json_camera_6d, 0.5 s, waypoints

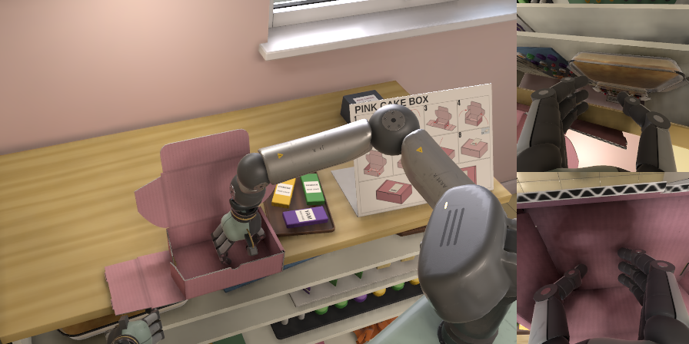R -51 188 1344, -12 66 74, -93 19 -33, 46, tips 0 -33 145, 23 30 146, 0 31 147, -23 31 146. L -275 347 1254, -6 -6 100, -98 21 -5, 43, tips 0 31 145, 23 -30 146, 0 -30 147, -23 -30 146. Base. Camera 1920, 3 -75 -67
{"right": {"position": [-0.051, 0.188, 1.344], "rotation": [0.359, 0.728, -0.585, -0.925, 0.194, -0.326], "gripper": 0.046, "thumb": [0.000, -0.033, 0.145], "index": [0.023, 0.030, 0.146], "middle": [0.000, 0.031, 0.147], "ring": [-0.023, 0.031, 0.146]}, "left": {"position": [-0.275, 0.347, 1.254], "rotation": [0.204, 0.977, 0.069, -0.977, 0.207, -0.045], "gripper": 0.043, "thumb": [0.000, 0.031, 0.145], "index": [0.023, -0.030, 0.146], "middle": [0.000, -0.030, 0.147], "ring": [-0.023, -0.030, 0.146]}, "base": [0.000, 0.000, 0.000]}

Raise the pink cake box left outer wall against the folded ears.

{"right": {"position": [-0.050, 0.196, 1.351], "rotation": [0.362, 0.734, -0.575, -0.924, 0.203, -0.323], "gripper": 0.046, "thumb": [0.000, -0.032, 0.145], "index": [0.023, 0.038, 0.149], "middle": [0.000, 0.031, 0.147], "ring": [-0.023, 0.031, 0.147]}, "left": {"position": [-0.274, 0.303, 1.228], "rotation": [0.207, 0.976, 0.061, -0.970, 0.197, 0.139], "gripper": 0.043, "thumb": [0.000, 0.031, 0.145], "index": [0.023, -0.029, 0.146], "middle": [0.000, -0.029, 0.147], "ring": [-0.023, -0.029, 0.146]}, "base": [0.000, 0.000, 0.000]}
